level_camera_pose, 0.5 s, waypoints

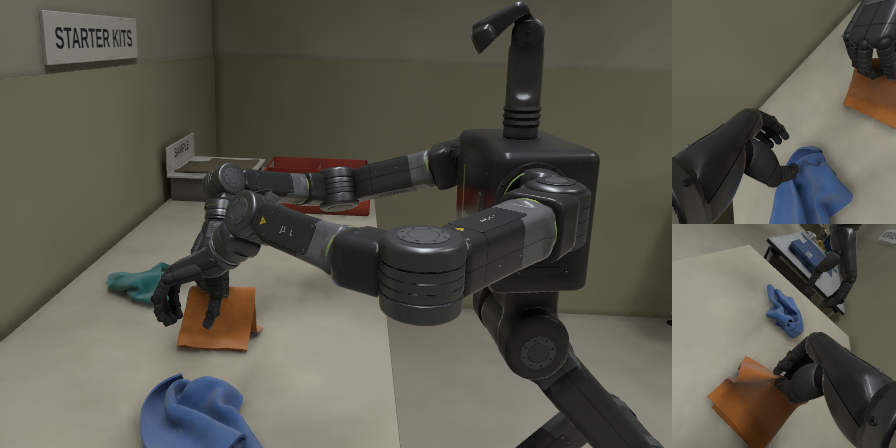R -210 487 1127, 0 100 -2, -2 -2 -100, 1, tips 13 35 124, 23 51 126, 1 51 126, -13 48 122, -28 49 109. L -219 441 904, -8 100 3, 96 8 -28, 40, tips 15 -19 124, 21 -74 125, 4 -74 125, -13 -75 122, -27 -77 109. Base. Camera 602, 1 29 96, 100 -4 0
R447622532500600498498498400001t500500500i500500500m500500500r500500500l500500500 L445610476492600503596508472040t500500500i500500500m500500500r500500500l500500500 B500500500

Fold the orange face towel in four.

R450604535501600499498499400000t506534484i496479489m503489494 Lm500499500r500500499
